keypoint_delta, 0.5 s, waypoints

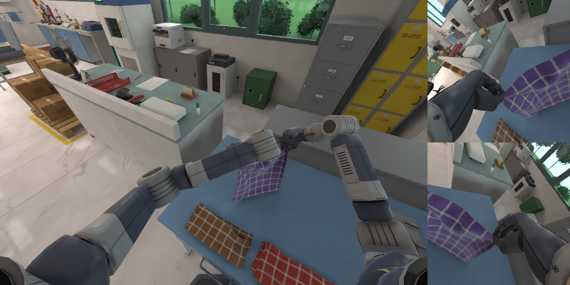R 314 491 463, 0 100 0, -32 0 95, 0, tips 18 46 121, 23 59 125, 4 54 123, -12 52 121, -27 54 110. L 104 492 392, 0 100 0, 32 0 -95, 0, tips 18 -47 122, 22 -59 127, 5 -50 123, -13 -47 122, -28 -50 109. Base. Head 0 44. Camera 1562, 0 70 72, 100 0 0

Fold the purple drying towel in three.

R514480466496500497506500499t502527483i497479491m500494497r500500500l500501500 L502480525495500498506500500t502473483i497528488m500505497r500499500l500499500 B500500500
